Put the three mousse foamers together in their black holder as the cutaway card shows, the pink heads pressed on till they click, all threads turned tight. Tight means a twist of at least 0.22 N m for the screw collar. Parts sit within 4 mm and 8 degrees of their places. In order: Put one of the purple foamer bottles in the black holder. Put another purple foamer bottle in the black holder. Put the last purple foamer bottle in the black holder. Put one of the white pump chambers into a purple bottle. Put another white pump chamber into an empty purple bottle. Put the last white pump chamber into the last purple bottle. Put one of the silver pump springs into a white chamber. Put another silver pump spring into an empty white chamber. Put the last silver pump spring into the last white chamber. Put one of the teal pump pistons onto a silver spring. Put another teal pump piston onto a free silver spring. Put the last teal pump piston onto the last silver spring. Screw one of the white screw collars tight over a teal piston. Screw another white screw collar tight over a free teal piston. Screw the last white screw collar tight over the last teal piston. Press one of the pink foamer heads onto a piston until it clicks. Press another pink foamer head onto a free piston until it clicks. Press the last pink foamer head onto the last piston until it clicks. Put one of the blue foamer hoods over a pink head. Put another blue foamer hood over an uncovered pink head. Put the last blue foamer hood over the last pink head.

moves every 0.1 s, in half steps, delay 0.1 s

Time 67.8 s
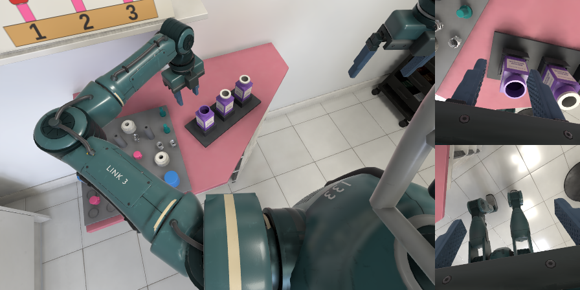C564 R588588338499600500600501503110e655544305 L473635356500600500574500567051e436581295

L399498463
L399500463
L400498461
L400498461
L399498463
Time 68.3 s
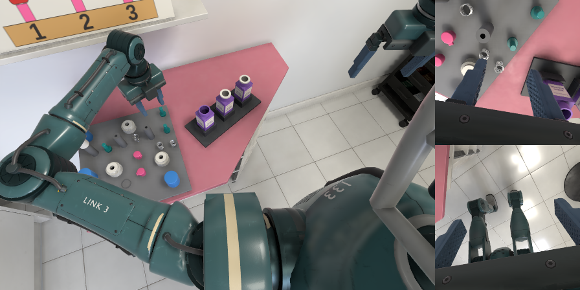C564 R588588338499600500600501503110e655544305 L447634346500600500574500567051e426582277

L399498463
L400498461
L400498461502500501500
L400498461
L399498463
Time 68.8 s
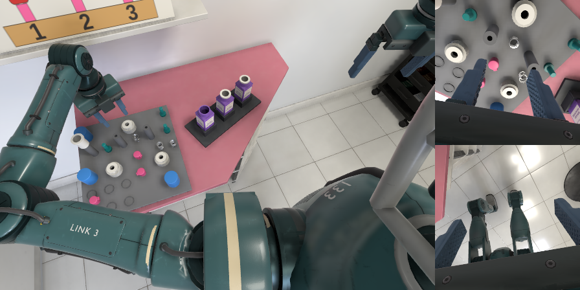C564 R588588338499600500600501503110e655544305 L420634336500600500574500567051e422583264

L402498463
L402498463
L409504466
L426514471
L453520483
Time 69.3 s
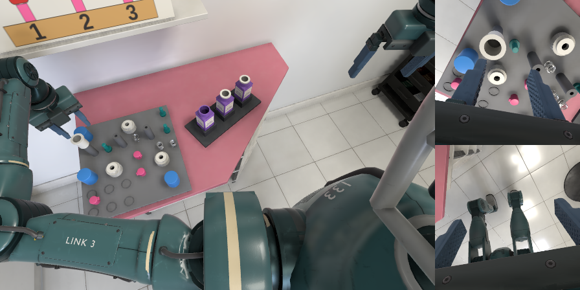C564 R588588338499600500600501503110e655544305 L396634327500600500574500567051e422583258

L478516493
L496510499
hold
L500502500
hold
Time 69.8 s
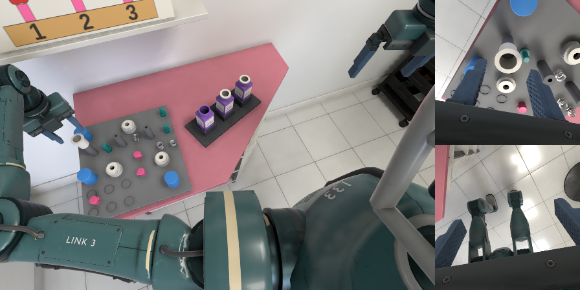C564 R588588338499600500600501503110e655544305 L392637325500600500574500567051e422584257

hold
hold
hold
L502502501
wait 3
L500514500
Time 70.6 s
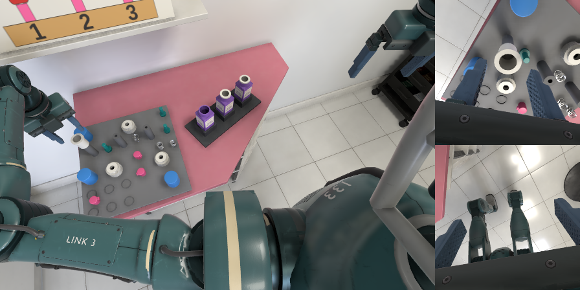C564 R588588338499600500600501503110e655544305 L392637325500600500574500567051e422584258

L500526500
L500534500
L502532501
L500524503
L500514500
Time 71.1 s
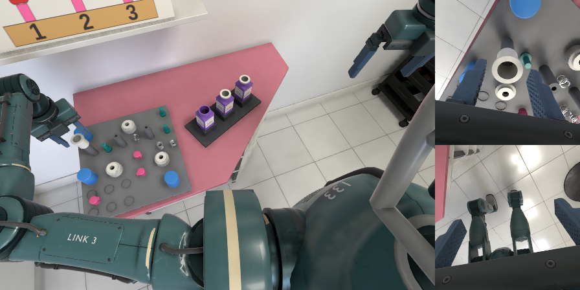C564 R588588338499600500600501503110e655544305 L392645326500600500574500567051e422584258

L498506499
hold
hold
L500500500500500500482
hold
